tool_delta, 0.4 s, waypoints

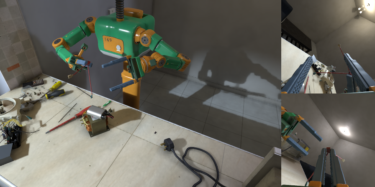R -194 367 633, 54 -39 -75, -78 -55 -28, 9. L -99 381 564, -83 6 -56, -31 -87 38, 80. Camera 681, 3 63 78, 100 -5 0

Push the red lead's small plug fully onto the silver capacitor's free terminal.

R491542481500500500491 L488493505518487523500
